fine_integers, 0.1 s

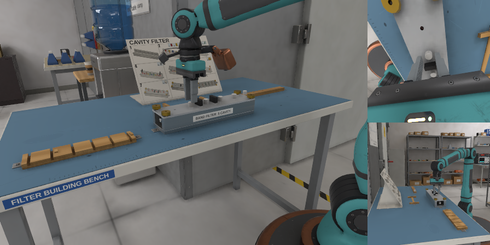R 348 423 87, 0 0 -100, 94 34 0, 29. Camera -412 554 295, 93 -13 -36, -15 -99 -4
34821,42302,8745,18027,25704,-45,2886

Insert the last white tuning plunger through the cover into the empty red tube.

35882,41143,13516,18031,25709,-4,2886
